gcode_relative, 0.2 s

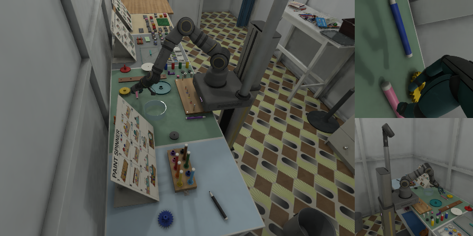R 554 -65 45, 0 -50 -87, 100 1 0, 12, tips 13 22 104, 13 57 105, 5 36 62. Base. Camera 524 905 858, -17 -65 -74, -98 20 5

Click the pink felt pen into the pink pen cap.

G91 G1 X0.4 Y0.2 Z-16.4 A0.0 B0.0 C0.0 S8.9
M100 (thumb) 0.1 2.5 -0.3
M100 (index) 0.6 -3.4 -1.3
M100 (middle) 0.1 0.2 -1.3
